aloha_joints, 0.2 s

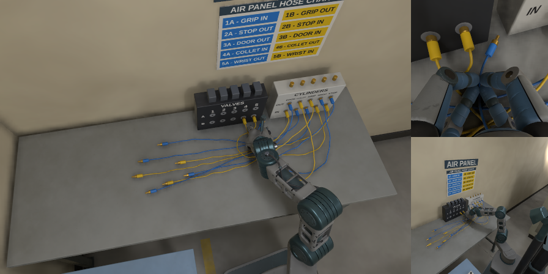R joints 30 -45 9 109 28 29 156, 685 -93 21, 56 -27 -79, -81 -39 -44, 7, tips 0 -13 156, 13 0 156, 0 13 156, -13 0 156. Torso joints 380. Base. Camera 176 331 1226, 43 -16 -89, -33 -94 1
[0.517, -0.793, 0.157, 1.901, 0.485, 0.499, 2.722, 0.04, 0.000, -0.013, 0.156, 0.013, 0.000, 0.156, 0.000, 0.013, 0.156, -0.013, 0.000, 0.156, 0.380, 0.000, 0.000, 0.000]

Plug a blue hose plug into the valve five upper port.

[0.517, -0.792, 0.160, 1.901, 0.485, 0.497, 2.722, 0.00, 0.000, -0.008, 0.154, 0.005, 0.000, 0.153, 0.000, 0.005, 0.153, -0.006, 0.000, 0.153, 0.380, 0.000, 0.000, 0.000]
